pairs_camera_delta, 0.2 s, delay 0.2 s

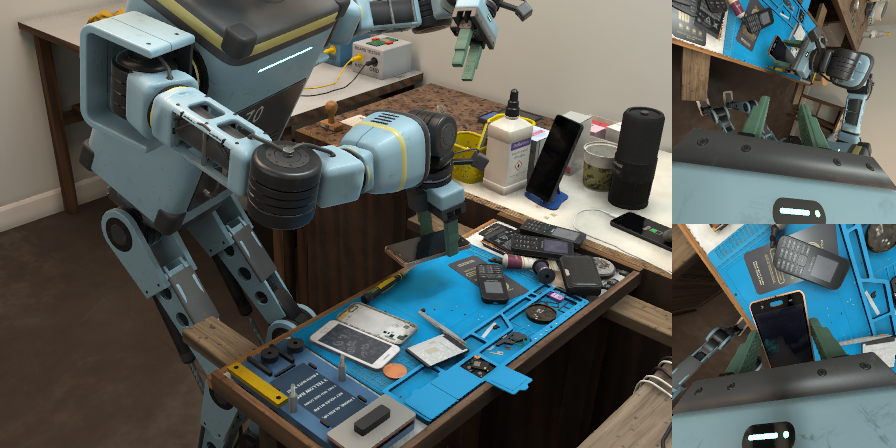R 180 26 1395, 15 83 54, 47 42 -78, 67. L 238 -292 1490, -29 92 -26, -47 -37 -80, 41. Base. Camera 1535, 0 -88 -47

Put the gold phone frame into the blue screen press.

R: position x=-48 y=+39 z=-78 rotation rx=+0.0 ry=+16.2 rz=+9.0 grip=-6 | L: position x=+0 y=+0 z=+0 rotation rx=+0.1 ry=+0.0 rz=+0.0
